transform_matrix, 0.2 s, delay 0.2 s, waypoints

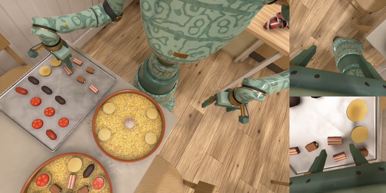R 174 -505 825, 1 1 -100, -49 -87 -2, 61. L 301 217 890, 0 -1 -100, 0 -100 1, 110. Base. Camera 554 -181 1518, -36 10 -93, -12 98 15
right matrix: 0.872 -0.489 0.009 0.174 -0.489 -0.872 0.014 -0.505 0.001 -0.016 -1.000 0.825; gripper: 0.061
left matrix: 1.000 -0.001 -0.005 0.301 -0.001 -1.000 -0.006 0.217 -0.005 0.006 -1.000 0.890; gripper: 0.110
base: 0.000 0.000 0.000

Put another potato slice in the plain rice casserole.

right matrix: 0.887 -0.462 0.006 0.146 -0.462 -0.887 0.014 -0.572 -0.001 -0.016 -1.000 0.795
left matrix: 1.000 0.001 0.000 0.301 0.001 -1.000 0.000 0.217 0.000 0.000 -1.000 0.891
